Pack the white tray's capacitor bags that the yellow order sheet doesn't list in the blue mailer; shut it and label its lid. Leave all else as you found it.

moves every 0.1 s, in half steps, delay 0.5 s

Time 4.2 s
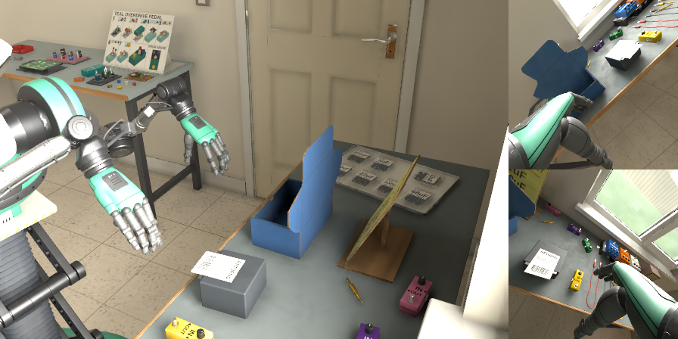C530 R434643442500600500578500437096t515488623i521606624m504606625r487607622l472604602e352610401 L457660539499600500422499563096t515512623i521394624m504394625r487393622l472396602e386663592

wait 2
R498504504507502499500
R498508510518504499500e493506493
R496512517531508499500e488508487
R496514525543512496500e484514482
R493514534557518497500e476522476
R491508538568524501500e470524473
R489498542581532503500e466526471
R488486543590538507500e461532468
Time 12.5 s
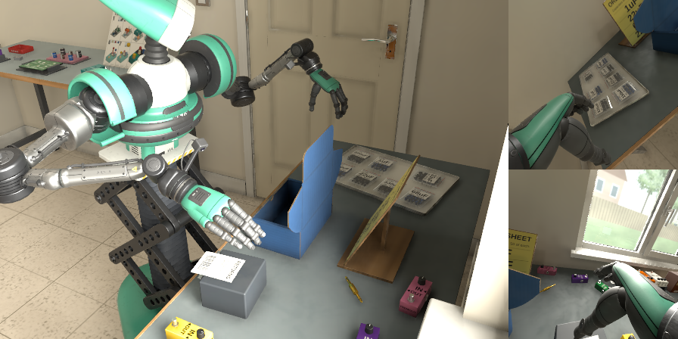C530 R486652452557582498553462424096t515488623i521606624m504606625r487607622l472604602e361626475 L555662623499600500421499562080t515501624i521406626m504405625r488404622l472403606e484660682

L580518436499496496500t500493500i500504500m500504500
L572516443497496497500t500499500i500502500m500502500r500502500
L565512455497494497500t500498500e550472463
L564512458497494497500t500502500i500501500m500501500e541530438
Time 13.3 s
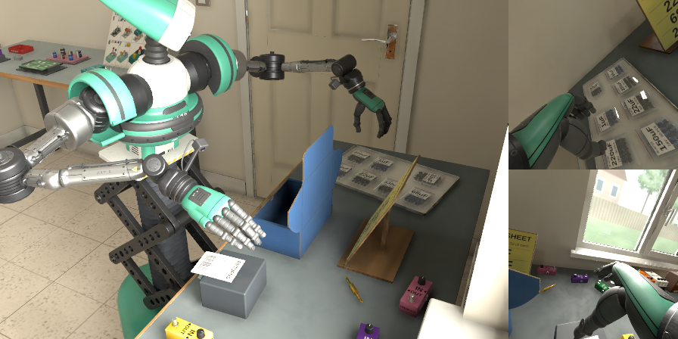C530 R486652451557582498553462424096t515488623i521606624m504606625r487607622l472604602e361626475 L587669598500600500418500557058t515488624i521416626m504415625r488416622l472414609e512637675

L581518435499496496500
L580516436499496496500
L571516441500496497500
L559512449500496497500
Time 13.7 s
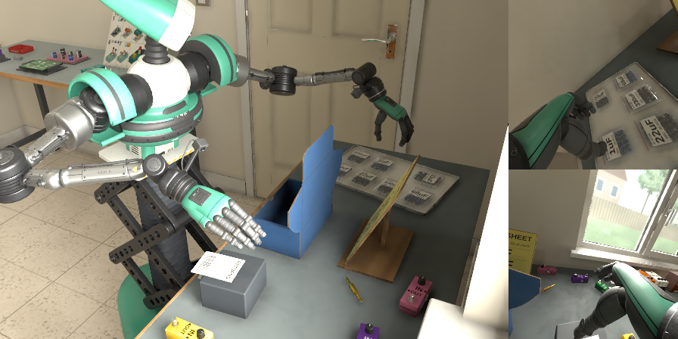C530 R487652452557582498553462424096t515488623i521606624m504606625r487607622l472604602e361626475 L603673586501600499416501554058t515489624i521417626m504416625r488416622l472414609e522647655

L540508464
L524504479
L510502491
hold
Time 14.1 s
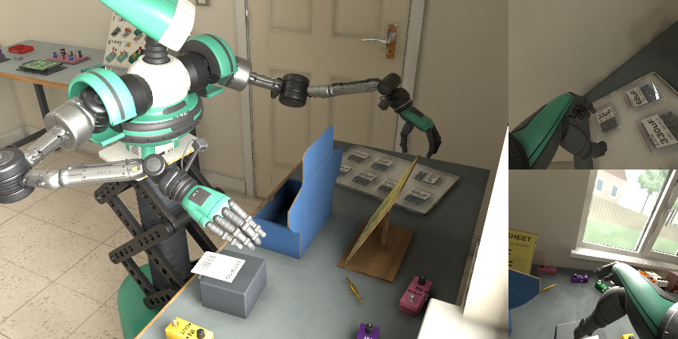C530 R486652451557582498553462424096t515488623i521606624m504606625r487607622l472604602e361626475 L619677573502600499414502551057t515489624i521417626m504417625r488416622l472414609e529644632

hold
L500508500
L499518501499502499500
L497534503499506499500
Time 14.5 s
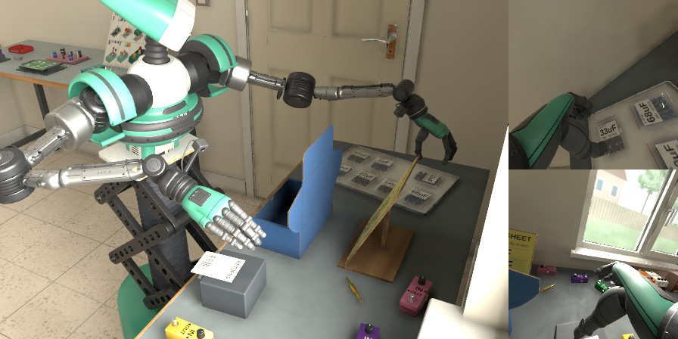C530 R486652451557582498553462424096t515488623i521606624m504606625r487607622l472604602e361626475 L625678568502600499414503551057t515489624i521417626m504417625r488416622l472414609e530639622

L497544503500508500500
L497550503500506500500
L497546503500506500500
L499538501
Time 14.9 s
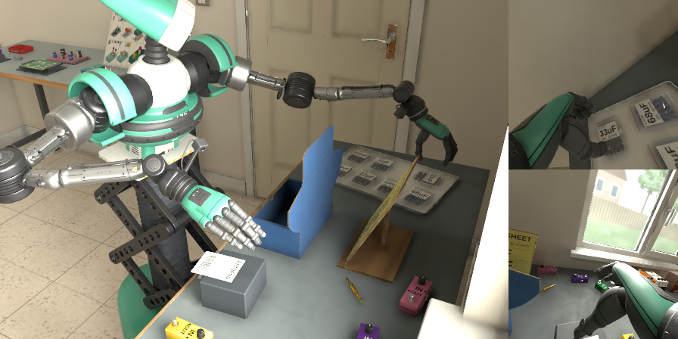C530 R486652451557582498553462424096t515488623i521606624m504606625r487607622l472604602e361626475 L625680568503600498414504551057t515489624i521417626m504417625r488416622l472414609e530641622

L500526500
L500514500
L500508500t500497500i500503500m500503500r500503500l500504500
L500504500t500495500i500505500m500505500r500505500l500506500
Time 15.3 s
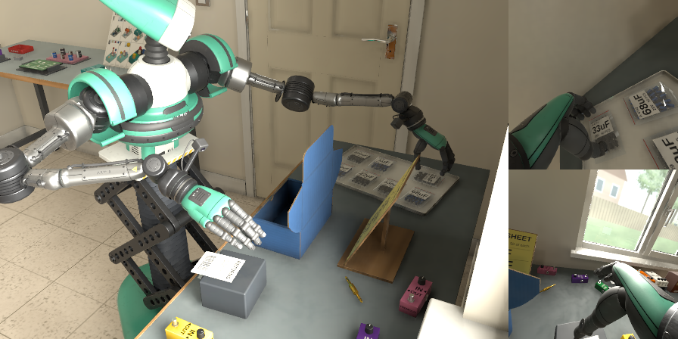C530 R486652451557582498553462424096t515488623i521606624m504606625r487607622l472604602e361626475 L625690569503600498417503555057t515489624i521417626m504417625r488416622l472414609e529644622

L500504500m500505500r500505500l500506500
Lt500495500i500505500m500505500r500505500l500506500
L500504500i500505500m500505500r500505500l500506500
Lt500496500i500506500m500505500r500505500l500506500
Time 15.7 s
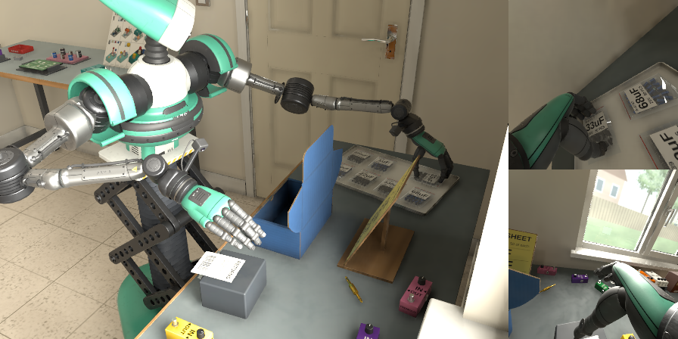C530 R486652451557582498553462424096t515488623i521606624m504606625r487607622l472604602e361626475 L625694569503600498417504556057t515489624i521418626m504417625r488417622l472415609e529644621

Lt500496500i500506500m500505500r500505500l500506500
Lt500495500i500506500m500505500r500505500l500506500
Li500506500m500505500r500505500l500505500
Lt501494500i500506500m500506500r500505500l500505500
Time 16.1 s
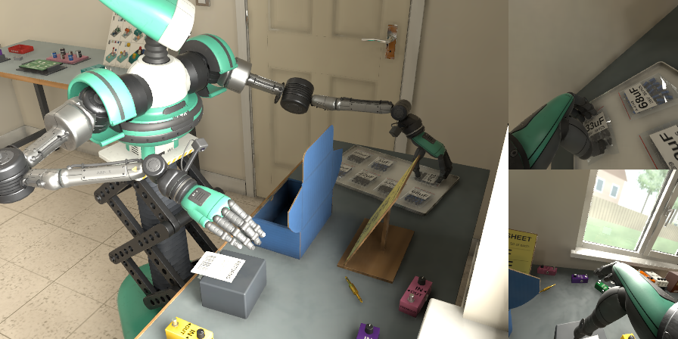C530 R486652451557582498553462424096t515488623i521606624m504606625r487607622l472604602e361626475 L625694569503600498417504556047t515485624i521423626m504423625r488423622l472423609e528644621

Lt501494500i500507500m500506500r500505500l500505500
Lt501493500i500507500m500506500r500505500l500505500
Lt501493499i500508499m500506499r500505500l501505500
Lt501492499i500508499m500506499r500505500l501505500
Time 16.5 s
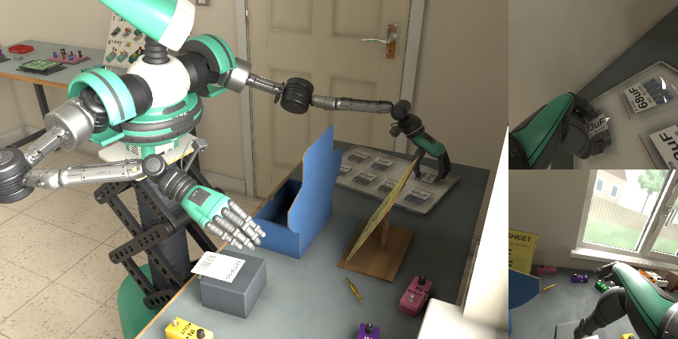C530 R486652451557582498553462424096t515488623i521606624m504606625r487607622l472604602e361626475 L625694569503600498417503556041t514485625i521429626m504428626r488429622l472431609e528644621

Lt501497499i500508499m500506499r500505500l500505500
Lm500505500r500505500l500505500
Li500506500m500505500r500505500l500505500
Li500506500m500505500r500506500l500505500
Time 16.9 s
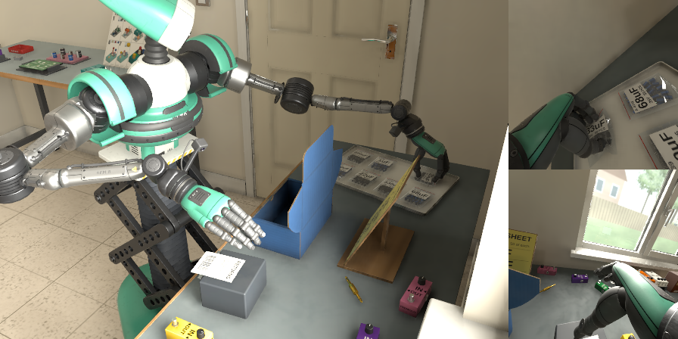C530 R486652452557582498553462424096t515488623i521606624m504606625r487607622l472604602e361626475 L625694569503600498417503556032t514483625i521436626m504435626r488435622l472437609e529644620

Li500507500m500505500r500506500l500505500
Li500508499m500505500r500506500l500505500
Li500508498m500506500r500506500l500505500
Lm500506499r500506499
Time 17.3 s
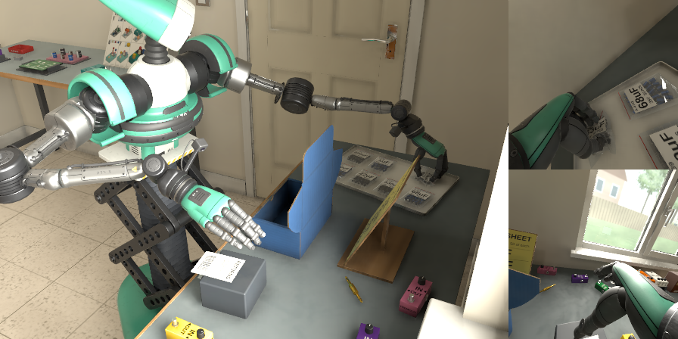C530 R486652451557582498553462424096t515488623i521606624m504606625r487607622l472604602e361626475 L625694569503600498417504556025t514481624i521443626m504440626r488441622l472443609e529644620

Lm500506500r500505499
Lt501495500i500501499m500501499
Lt501489500i499503499m500502499
Lt501483498i499506497m500503498
